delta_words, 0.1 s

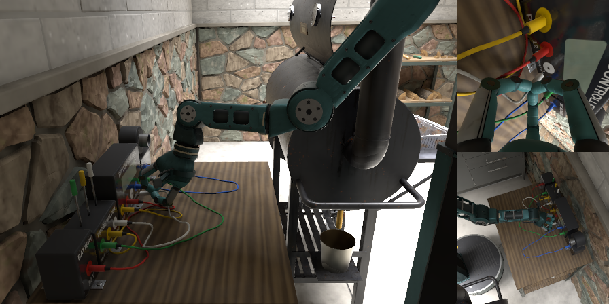R -204 432 808, -65 71 27, -40 -62 68, 0, tips 0 -10 139, 4 2 136, -9 5 139. Base. Camera 1354, -1 37 93, 100 2 0

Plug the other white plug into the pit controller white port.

R left 3 up 4 near 1 tipaway 0 open 15t500521482i480489478m525486474 B500500500
